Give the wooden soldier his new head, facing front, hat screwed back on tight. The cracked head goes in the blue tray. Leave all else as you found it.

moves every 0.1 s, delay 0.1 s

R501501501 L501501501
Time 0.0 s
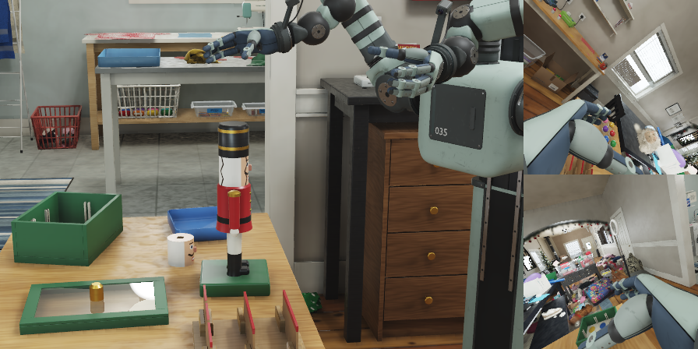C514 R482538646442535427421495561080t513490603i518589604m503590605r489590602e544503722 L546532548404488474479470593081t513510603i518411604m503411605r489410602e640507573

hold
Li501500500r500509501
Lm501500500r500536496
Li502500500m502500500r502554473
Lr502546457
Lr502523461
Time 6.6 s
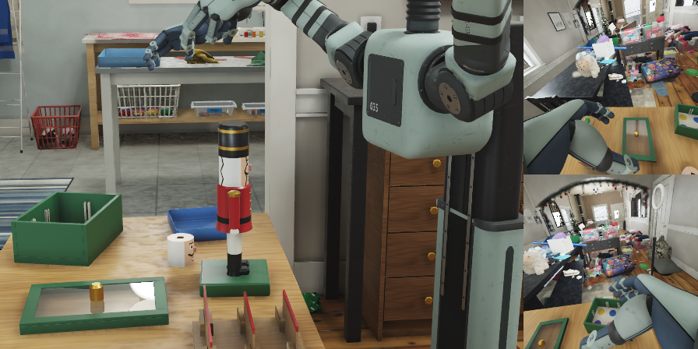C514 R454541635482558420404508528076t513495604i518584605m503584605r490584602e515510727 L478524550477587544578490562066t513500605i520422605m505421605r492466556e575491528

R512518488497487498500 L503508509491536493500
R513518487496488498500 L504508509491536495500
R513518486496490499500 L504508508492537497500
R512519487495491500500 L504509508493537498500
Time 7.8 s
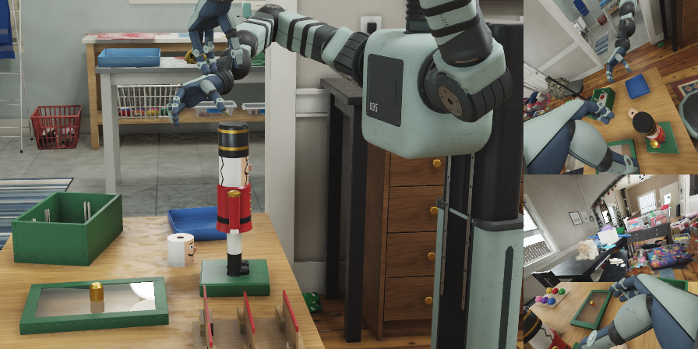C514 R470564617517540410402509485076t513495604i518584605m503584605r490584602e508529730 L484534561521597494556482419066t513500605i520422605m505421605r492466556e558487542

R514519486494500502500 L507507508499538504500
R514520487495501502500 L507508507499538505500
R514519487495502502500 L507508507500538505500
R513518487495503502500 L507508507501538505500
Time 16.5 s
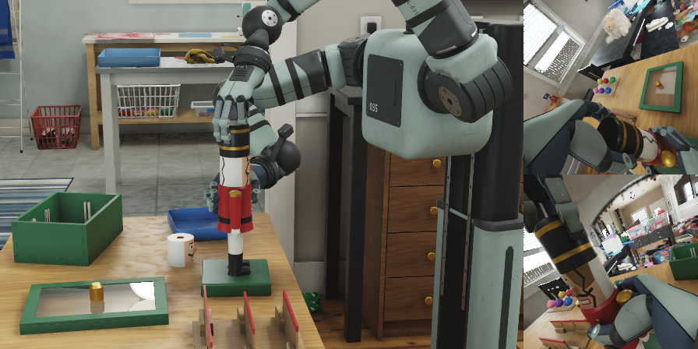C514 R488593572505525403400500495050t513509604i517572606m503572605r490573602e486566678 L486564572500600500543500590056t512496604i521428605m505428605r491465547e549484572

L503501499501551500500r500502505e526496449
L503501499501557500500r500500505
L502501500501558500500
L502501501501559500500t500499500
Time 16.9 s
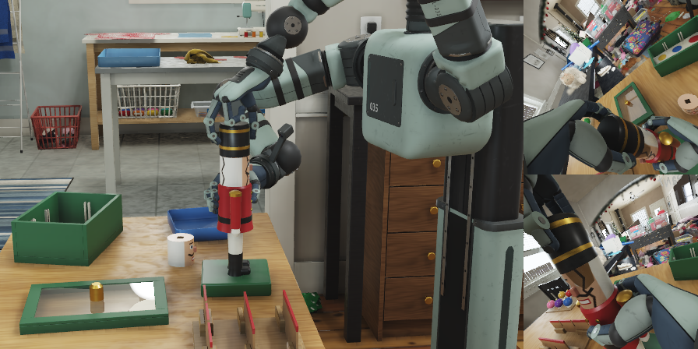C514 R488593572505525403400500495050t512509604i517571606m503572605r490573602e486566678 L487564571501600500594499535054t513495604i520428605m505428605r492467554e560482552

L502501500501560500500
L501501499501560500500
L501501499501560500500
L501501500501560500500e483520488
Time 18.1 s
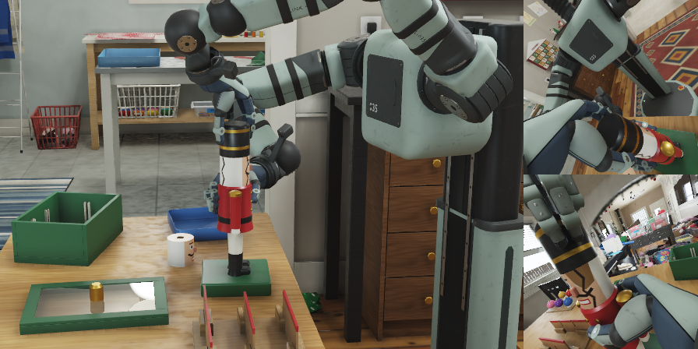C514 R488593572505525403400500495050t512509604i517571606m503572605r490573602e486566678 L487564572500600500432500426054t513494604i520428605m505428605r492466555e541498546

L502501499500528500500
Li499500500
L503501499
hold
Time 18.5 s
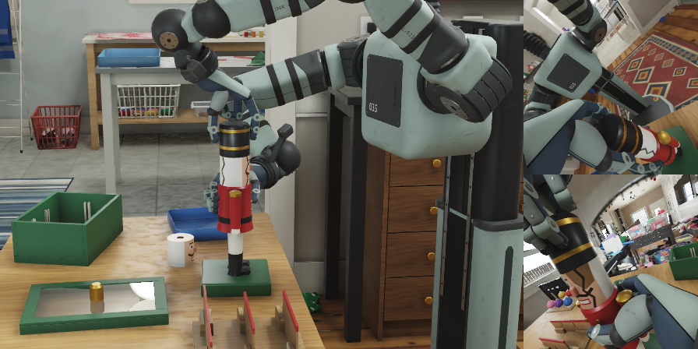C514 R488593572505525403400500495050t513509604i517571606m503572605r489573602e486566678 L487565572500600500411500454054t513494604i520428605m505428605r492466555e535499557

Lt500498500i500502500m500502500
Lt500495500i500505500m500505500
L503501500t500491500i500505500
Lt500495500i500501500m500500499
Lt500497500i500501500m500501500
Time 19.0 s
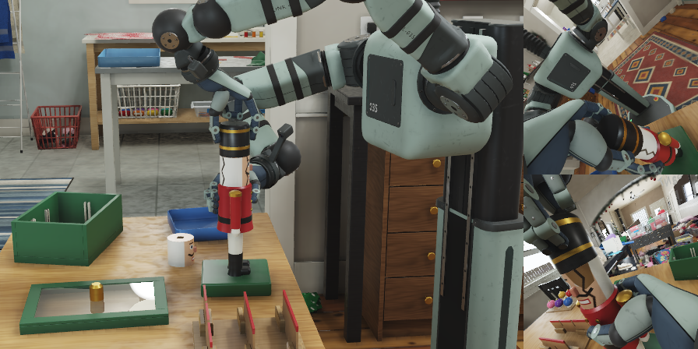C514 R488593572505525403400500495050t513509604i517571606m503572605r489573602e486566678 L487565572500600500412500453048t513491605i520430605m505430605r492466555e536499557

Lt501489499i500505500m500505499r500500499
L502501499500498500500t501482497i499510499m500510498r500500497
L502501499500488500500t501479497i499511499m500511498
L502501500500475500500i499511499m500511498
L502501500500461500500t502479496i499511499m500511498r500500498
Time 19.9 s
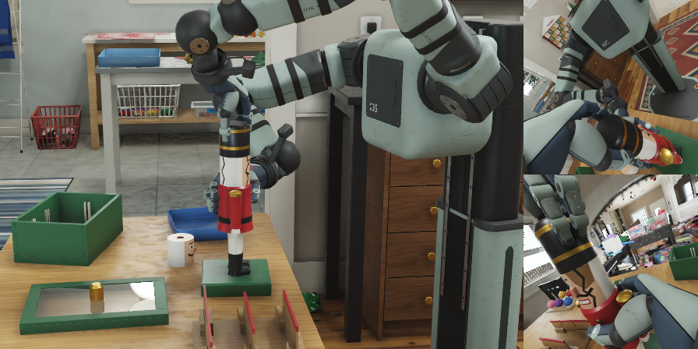C514 R488593572505525403400500495050t512509604i517571606m503572605r489572602e486566678 L487565572501600499461499408045t512490604i520432605m505432605r492466551e547497539

L502501500500444500500
L502501501500444500500
L502501501499444501500t503478496r500499498
L502501501499443501500e515489504
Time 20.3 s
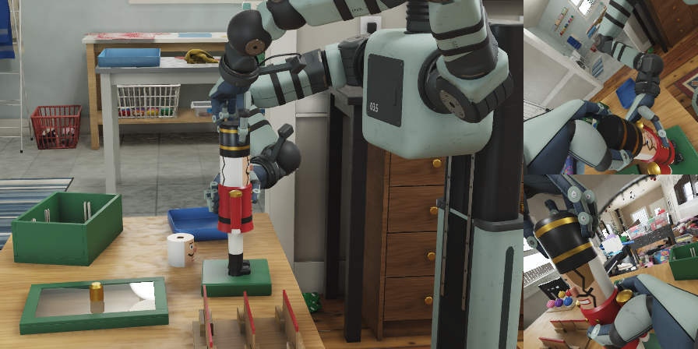C514 R488593572505525403400500495050t512509604i517571606m503572605r489573602e486566678 L487565572501600500552500415045t512490604i520432605m505432605r492465549e563498526

L502501501499443500500
L502501501499444500500
L502501501499444500500
L502501501499444500500
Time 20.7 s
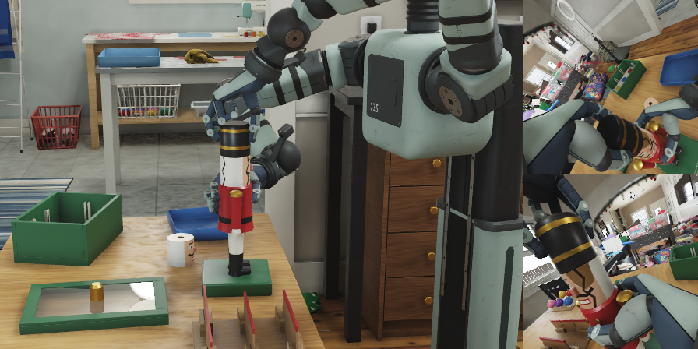C514 R489593572505525403400500495050t512509604i517571606m503572605r489572602e486566678 L487564572501600500599499483045t512490604i520432605m505432605r492464547e567490533

L501501500499443500500e470482564
L501501500499443500500
L501501500499445500500
L501501501499455500500
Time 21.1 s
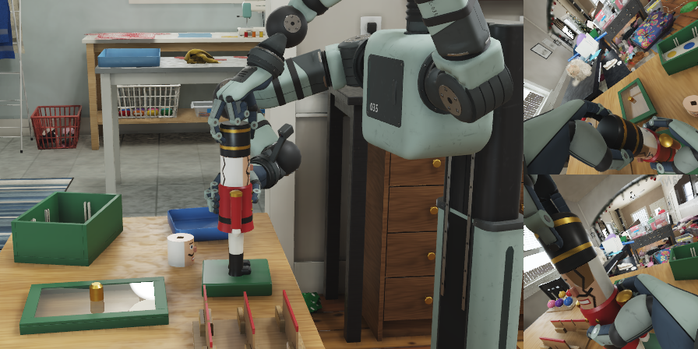C514 R489593572505525403400500495050t512508604i517571606m503572605r489572602e486566678 L487564572500600500578500563045t512490604i520432605m505432605r492464547e557482558

L502501501499467500500t503484498i499508499m500508499
L502501500500482500500t501495500i500503500m500503500
Lt500501500i500499500m500500499
Lm500499500
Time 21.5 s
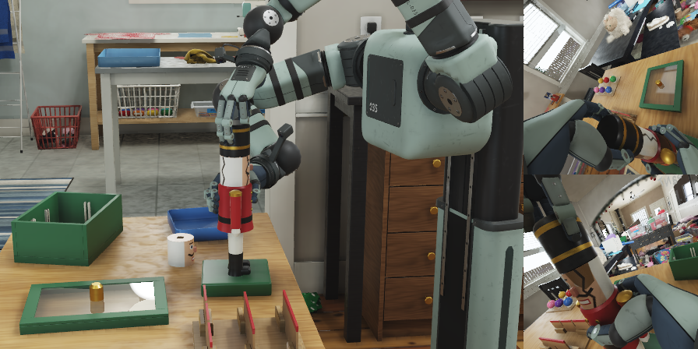C514 R488593572505525403400500495050t513508604i517571606m503572605r489572602e486566678 L487564572500600500538500593046t513490604i520431605m505431605r492464547e549484573

L502501500500503500500t500501500i500499500
L502501500500520500500m500499500
L501501499500539499500t500503500i500497500m500498500
L502501499501551499500t500503500i500497500m500497500
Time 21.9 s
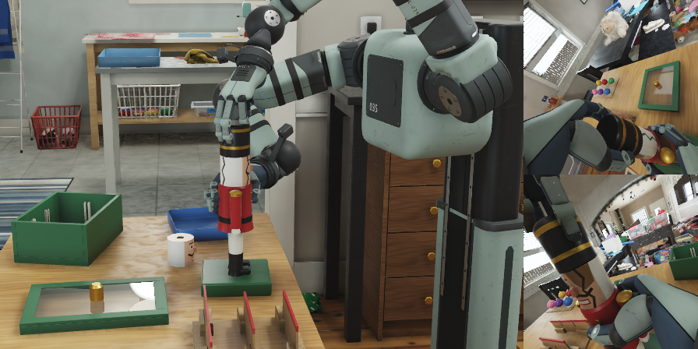C514 R488593572505525403400500495050t513508604i517571606m503572605r489572602e486566678 L487564572500600500542500591050t513492604i520430605m505429605r492464547e551483570

L503501499501556500500m500498500
L502501499501559500500i499500500r500501503
L501501500501559500500m500501500r500501504
L501501500501560500500t500499500i500501500r500501504
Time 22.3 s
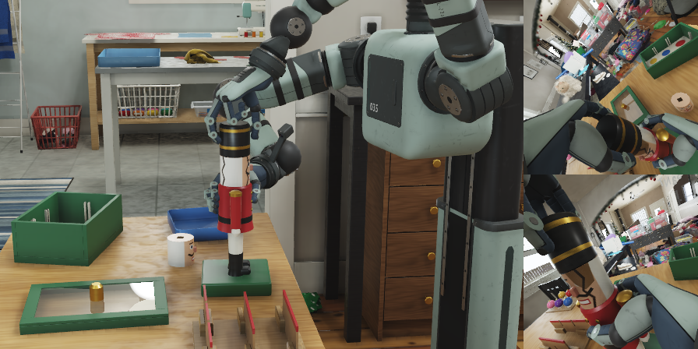C514 R488593572505525403400500495050t512509604i517571606m503572605r489572602e486566678 L488564572501600500597499525055t513494604i520427605m505427605r492464547e563483546

L501500499501560500500r500501505
L501501499501559500500r500501504
L501501499501559500500r500501504
L501501499501560499500
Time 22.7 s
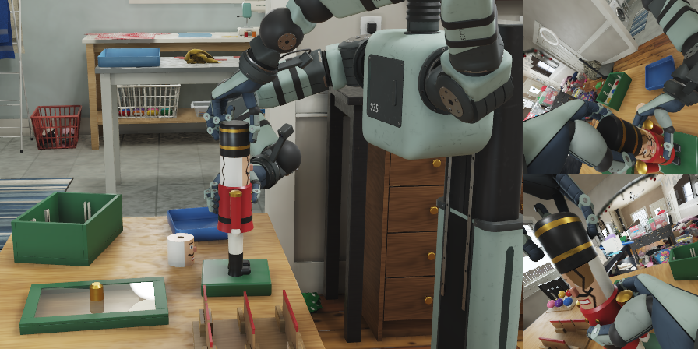C514 R488593572505525403400500495050t512508604i517571606m503572605r489572602e486566678 L487564572500600500580499440054t513494604i520428605m505428605r492466553e567494527

L501501499500560499500r500500501
L501501499500559500500
L501501500501559500500
L502501500501559499500
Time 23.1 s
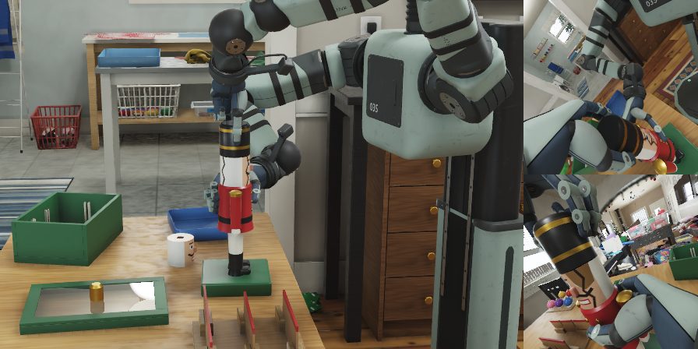C514 R488593572505525403400500495050t512508604i517571606m503572605r489572602e486566678 L487564572500600499514499401053t513494604i520428605m505428605r492466555e554497533

L502501499500558499500
L502501499500554500500
L503500499500546499500
L503500499500528499500
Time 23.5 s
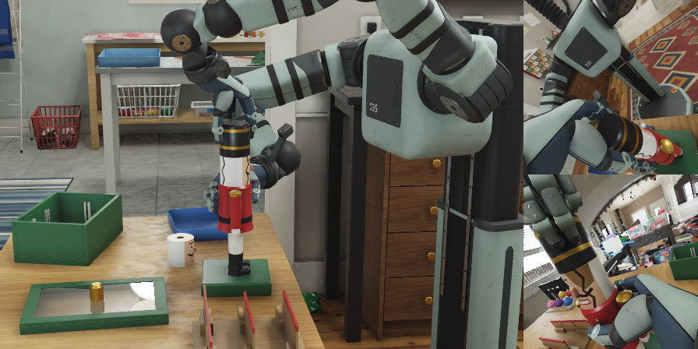C514 R488593572505525403400500495050t512508604i517571606m504572605r489572602e486566678 L487565572500600500426500433053t513494604i520428605m505428605r492466555e538499551

hold
hold
hold
L502502500t500498500i500502500m500502500
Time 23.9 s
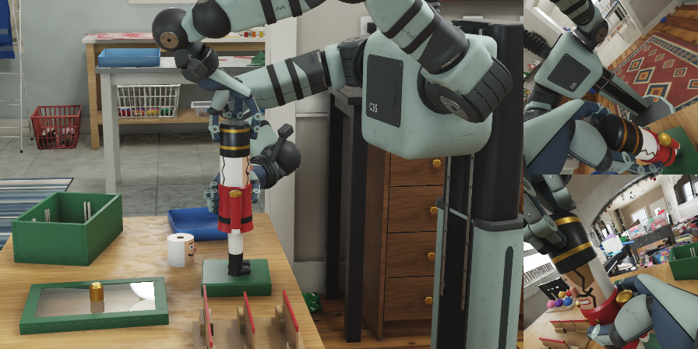C514 R488593572505525403400500495050t512508604i517571606m503572605r489572602e486566678 L487564572500600500412500453053t513494604i520428605m505428605r492466555e535499556

Lt500495500i500505500m500505500
L502502500501500501500i500508500m500505500
Lt500495500i500505500m500501500
L502501499500500500500i499501500m500502500
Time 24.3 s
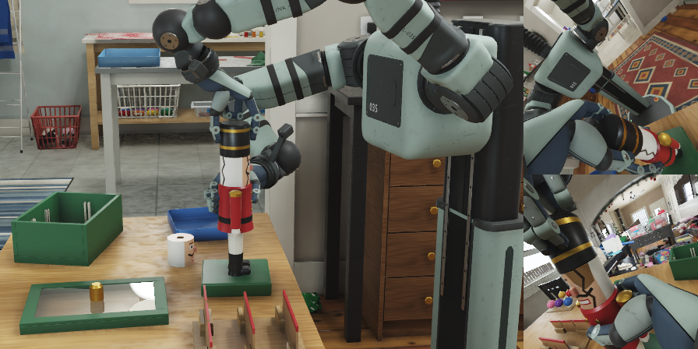C514 R488593572505525403400500495050t512508604i517571606m503572605r489572602e486566678 L487565572500600500412500453048t513491605i520431605m505430606r492466555e536499556

L501501499500498500500t501488499i499504500m500505499r500500498
L501501499500488500500t501480497i499508499m500510498
L502501499500476500500t501480497i499510499r500500497
L502501500500461501500t501479496i499512498m500512497
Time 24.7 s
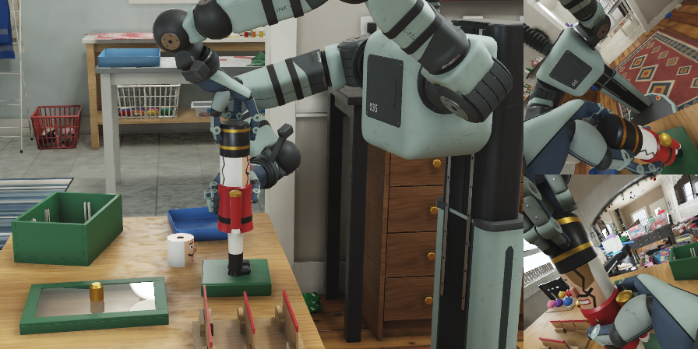C514 R488593572505525403400500495050t512508604i517571606m503572605r489572602e486566678 L487565572500600500416500446047t513489604i520431606m505431605r492466554e536499554

L503501500500449501500r500500498
L503501500500445500500r500500498
L502500500500444500500r500500498e535502461
L502500500500444500500
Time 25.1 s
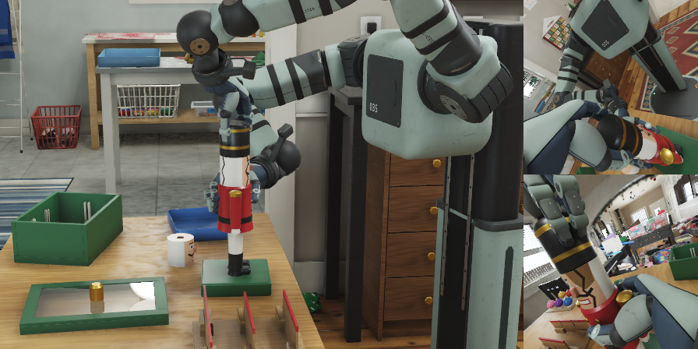C514 R488593572505525403400500495050t512508604i517571606m503572605r489572602e486566678 L487565572500600500460500408045t512490604i521432605m505432605r492466552e547497539

L502501500500444501500t504478496i498509499m499510498r500500498
L502501500500444501500
L502501501500443500500
L501501501500443500500i499510499r500499498e514488504
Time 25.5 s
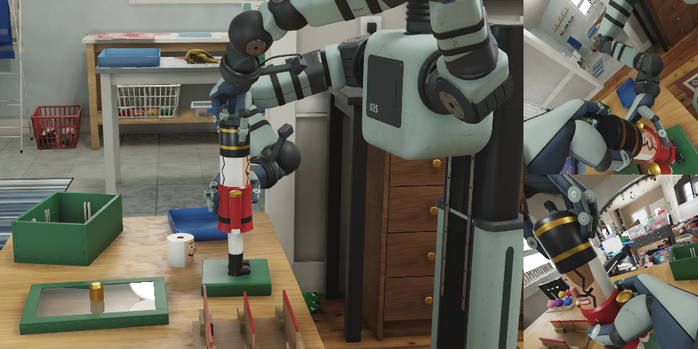C514 R488593572505525403400500495050t512508604i517571606m503572605r489572602e486566678 L487565572500600500552500414045t512490604i520432605m505432605r492466549e563497527

L501501501499444500500
L502501501499444500500
L502501501499444500500
L501501501499443500500r500499499e476475558
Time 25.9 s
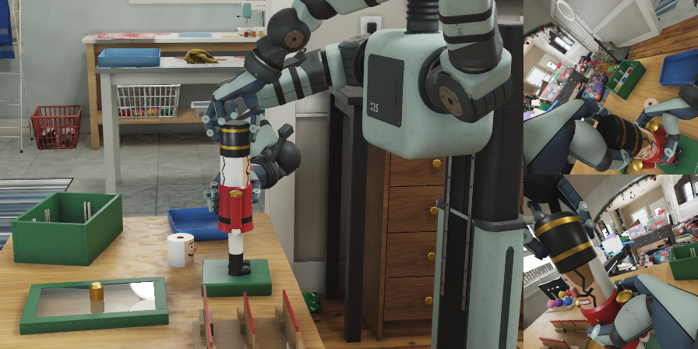C514 R488593572505525403400500495050t512508604i517571606m503572605r489572602e486566678 L487565572501600500596499472045t512490604i520432605m504432605r492465548e567489533

L501501500499443500500
L501501500499443500500
L501501500499445500500
L501501501499455501500
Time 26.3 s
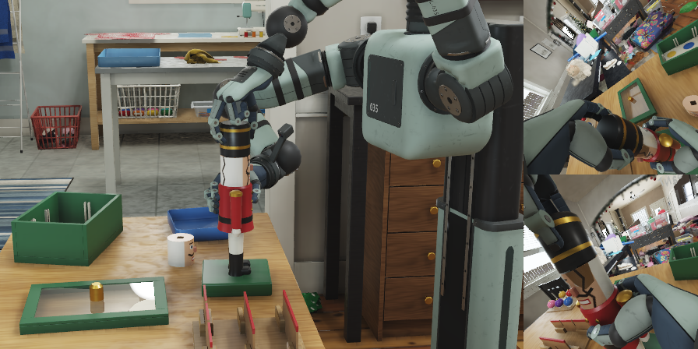C514 R489593572505525403400500495050t512508604i517571606m503572605r489572602e486566678 L487564572500600501584499554045t513490604i520432605m504432605r492464547e557481559

L501501501500467501500t501484498i499508499m501508499
Rt502533492i501482497r500495501 L502501500500482500500t500495500i500503500m500503500
Lt500501500i500499500m499500500
Lt501501500m499500500
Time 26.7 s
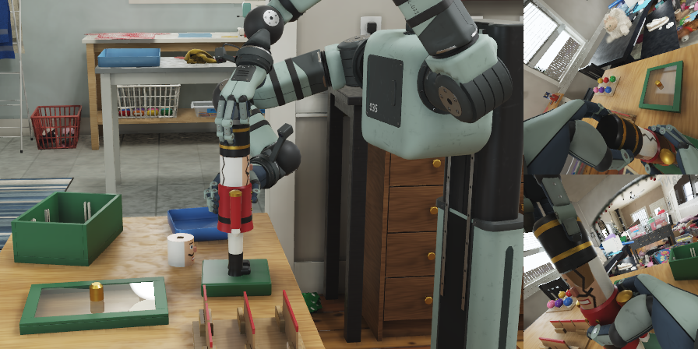C514 R488593572505525403400500495050t512508604i517571606m504572605r489572602e486566678 L487564572500600500538500593046t513490604i520431605m505431605r492464547e549484573

L502501500500504500500t501501500i500499500m500499500
L502501500500520500500t501501500i500499500
L501501499500538500500t500503500i500497500m501497500e518493465
L502501499501550499500t500503500i500497500m500497499
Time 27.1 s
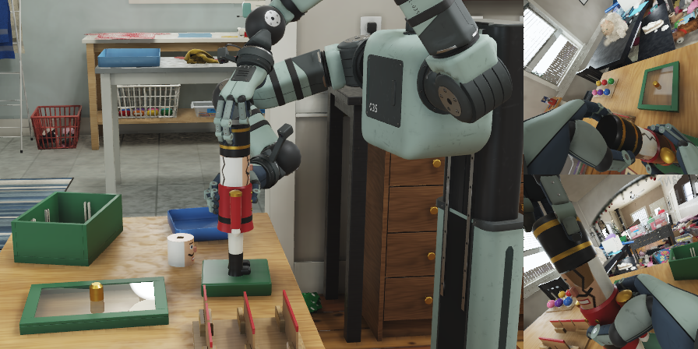C514 R488594572505525403400500495050t513508604i518571605m504572605r489572603e486566678 L487564572500600500549500587050t513492604i520429605m504430605r492464547e551483570

L502501499501557499500i500498500
R502501500500500500500 L502501499501559500500i499500500m500500499r500501504
L502501499501559500500i500501500m501501500r500501505
L501501500501559500500t500499500r500501506
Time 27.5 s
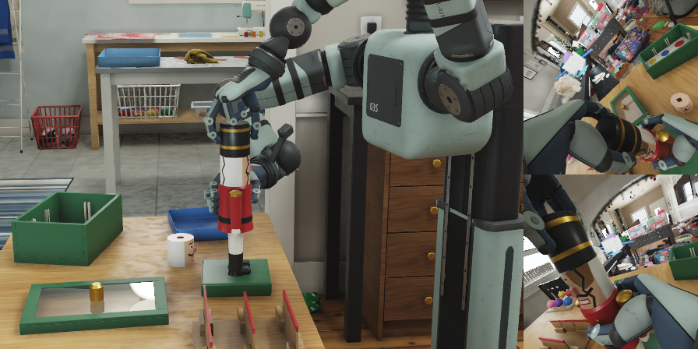C514 R488594572505525403400500495050t513508604i518571605m504572605r489572603e486566678 L487564572501600500597499524055t513494604i520427605m504427605r492465547e563483546

L501500500501560500500r500501505
L501500499501560500500t499499500r500501504e497527471
L501501499501560500500
L501501499501560500500
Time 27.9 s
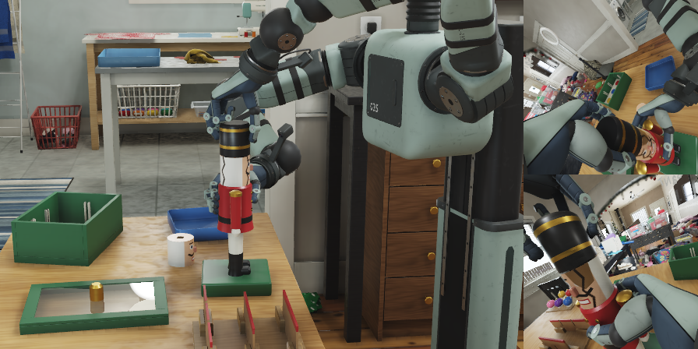C514 R488594572505526403400500495050t513508604i518571605m504572605r489572603e486566678 L487564572501600500580499440054t513494604i520428605m505428605r492466554e567495527

L501501499500559500500
L501501499500559500500
L501501500501559500500
L502501500501559500500
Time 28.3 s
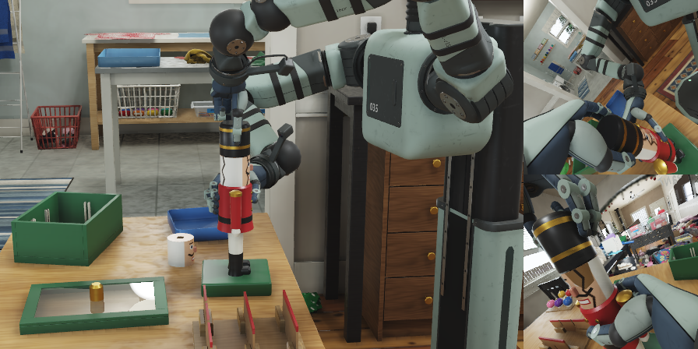C514 R488594572505526403400500495050t513508604i518571605m504572605r489572603e486566678 L487564572500600500503500400053t512494604i520428605m505428605r492467555e554498532

L502501499500559500500
L503501499500555499500
L503501499500546499500
L502500499500527500500
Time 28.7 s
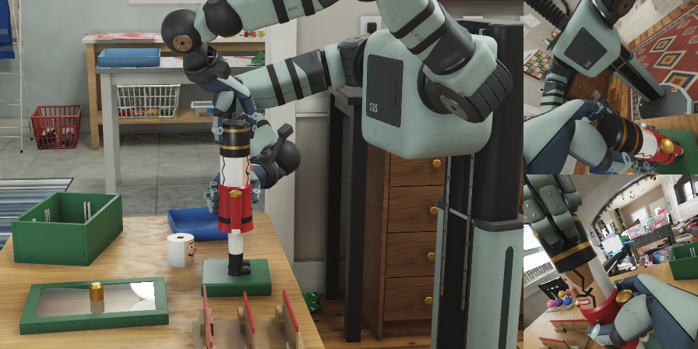C514 R488594572505525403400500495050t513508604i519571605m504572605r489572603e486566678 L487565572500600500426500433053t512494604i520428605m505428605r492466555e538499551

L502500499500509500500
hold
hold
L502501500499500500500t500498500i500502500m500502500
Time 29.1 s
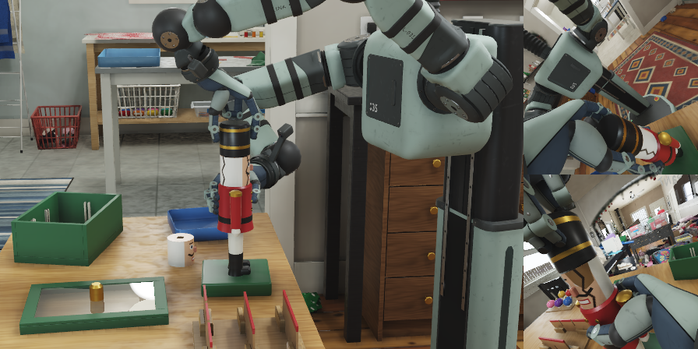C514 R488594572505525403400500495050t513508604i519571605m504572605r489572603e486566678 L487564572500600500412500453053t512494604i520428605m505428605r492466555e536499556

Rt503533493i499482498m499489499r501495499 Lt500495500i500505500m500505500
L502501500t500495500i500505500
Lt500495500i500502500m500500501
L502501499i499502500m500501500
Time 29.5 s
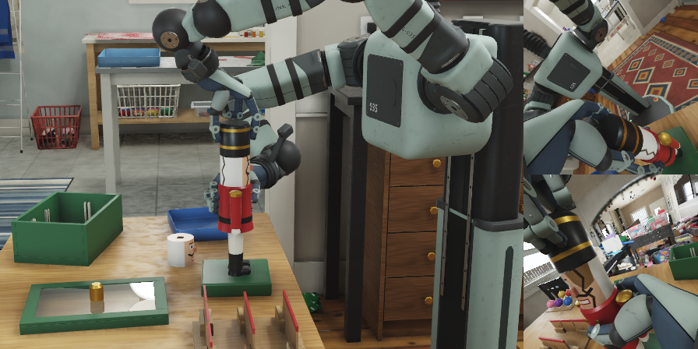C514 R488594572505525403400500495050t513509605i518571605m503572606r490572602e486566678 L487564572500600500412500453049t512491604i521430605m505430605r492466555e535499557

L502501499500497500500t501488499i499506500m500505499r500499499
L502501499500488501500t501481497i499510499m500510498r500500497
L502501500500476501500t502480497i499511499m500510498
L502501500500461501500t502479497i499512499m500511498r500500498
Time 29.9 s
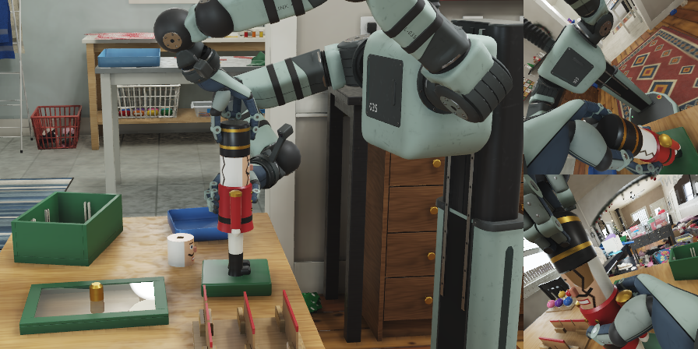C514 R488594572505525403400500495050t513508605i518571605m503572606r490572602e486566678 L487564572500600499418499442046t512489604i520431605m506431605r492466553e536499555

L502501500500449501500r500500498
L503501500500445501500t502479496r500500498
L503501500500444500500t502478496i499510499r500500498e535503459
L502501500500444500500
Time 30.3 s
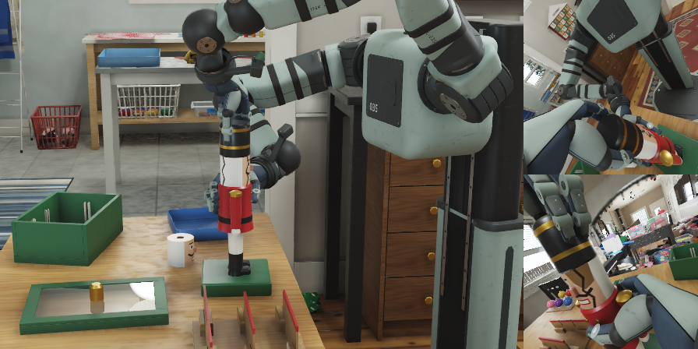C514 R488594572505525403400500495050t513508605i518571605m503572606r490572602e486566678 L487564572500600499480499402046t512490604i520432605m506432605r492466551e548497539

L502501500500444501500m499509498r500500498
L502501501500444501500
L502501501500443501500
L502501501499443501500t504478496r500499499
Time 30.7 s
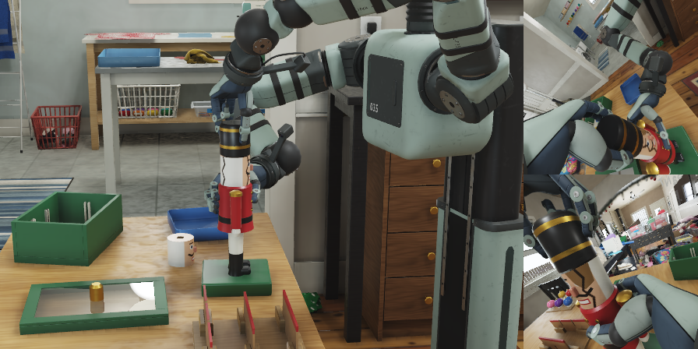C514 R488594572505525403400500495050t513508605i518571605m503572606r490572602e486566678 L487564572500600500552500414046t511490604i520432605m505432605r492466549e563498526

L502502501499443500500e503482517
L502502501500444500500
L502502501500444500500
L502502501499443500500r500499499
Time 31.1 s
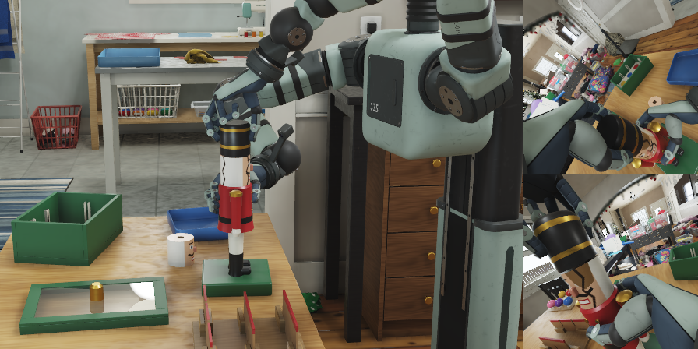C514 R488594572505525403400500495050t513508605i518571605m503572606r490572602e486566678 L487564572500600500600500493046t512489604i520432605m505432605r492465548e567490532

L501501501499443500500
L501501501499443500500
L501501501499445501500
L501501501499455501500e470508545
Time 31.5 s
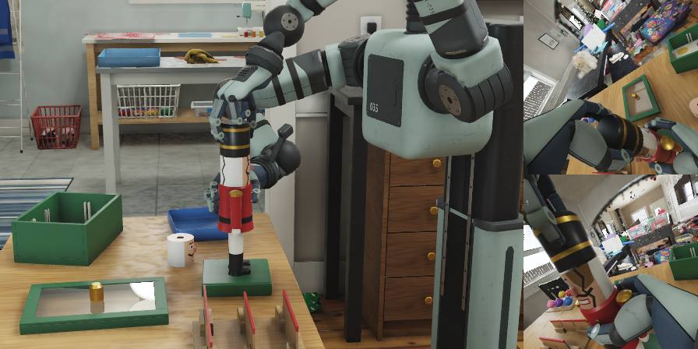C514 R488594572505525403400500495050t513508605i518571605m503572606r490572602e486566678 L487564572500600500571500570046t513489604i520431605m505431605r492464547e557481559

L502502500499467500500t502484498i499508499m500508499e479509533
L502502500500482499500t501495500i500503500m500503500
Lt500501500i500499500m500499500
L502501500500499500500
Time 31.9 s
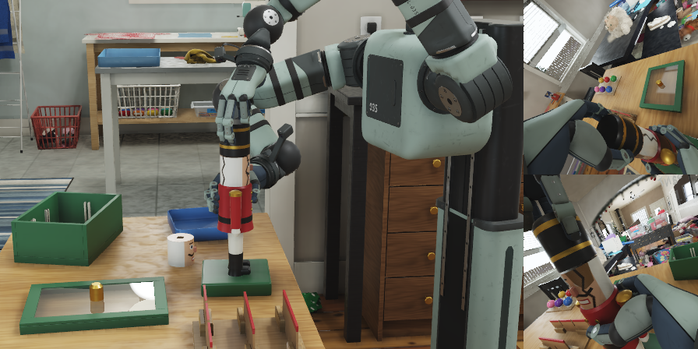C514 R488594572505525403400500495050t513508605i518571605m503572606r490572602e486566678 L487564572500600500538500593047t512490604i520431605m505431605r492464547e549484573

L501501500500503500500t500501500i500499500m500499500
L501501500500520500500i500499500
L502501499500539500500t500503500i500497500m500497500
Rt502533492i499482497m501489498r500495500 L503502498500551499500
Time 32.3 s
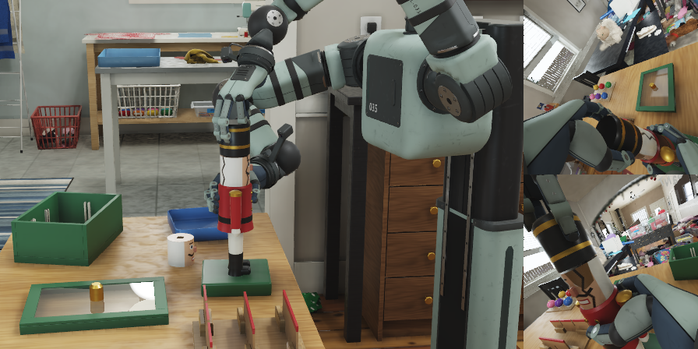C514 R488594572505525403400500495050t513508605i518571605m503572606r490572602e486566678 L487564572500600500549500587050t512492604i520429605m505429605r492464547e551483570

L502501499501556499500i500499500
L502501500501558499500m500500499r500501504
L502501499501559500500m500501500r500502505
L501501499501560500500r500502506
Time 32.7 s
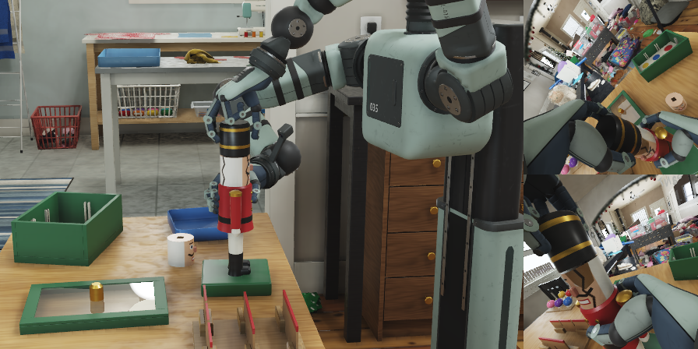C514 R488594572505525403400500495050t513508605i518571605m504572606r490572602e486566678 L487564572501600499597499525055t512494604i520427605m505427605r492465548e563483547

L500500499501560500500r500501504
L501501500501559500500r500500503
L501501499500560500500
L501501499500560500500t500499500
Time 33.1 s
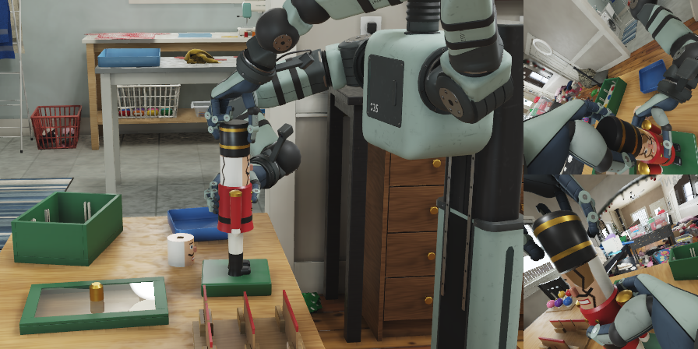C514 R488594572505525403400500495050t513508605i518571605m504572606r490572602e486566678 L487564572500600500580500440054t512494604i520427605m505428605r492466554e567494528

L501501499500559499500r500500501
L501501499500559499500
L501501499501559499500
L502501500501559499500
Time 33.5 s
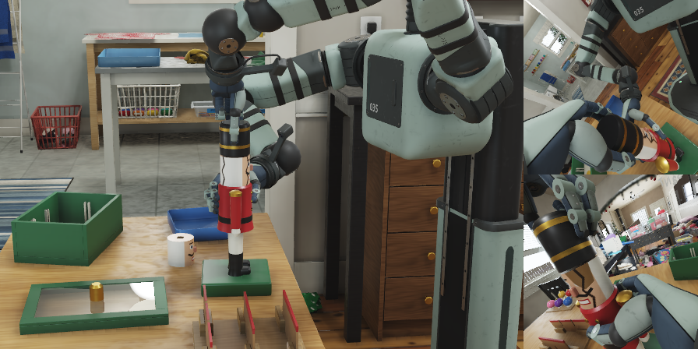C514 R488594572505525403400500495050t513508605i518571605m504572606r490572602e486566678 L487564572500600499492499400054t512493604i520427605m505428605r492466555e554497533

L503501500500559499500
L503500499500554500500
L502500499500546500500
L502501499500527499500
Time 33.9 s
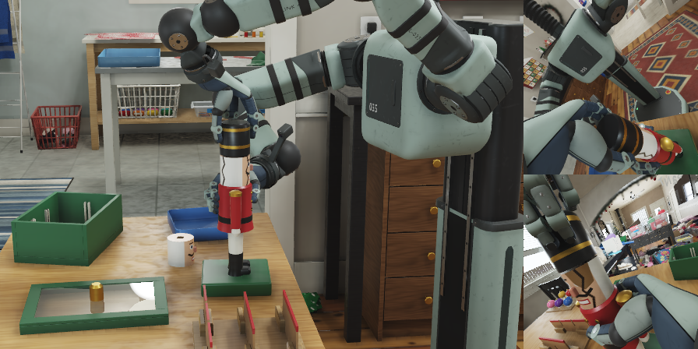C514 R488594572505525403400500495050t513508605i518571605m504572606r490572602e486566678 L487564572499600500420499440053t512493604i520427605m505428605r492466555e539498551

L502501499500509499500
L503501498500501500500
hold
hold
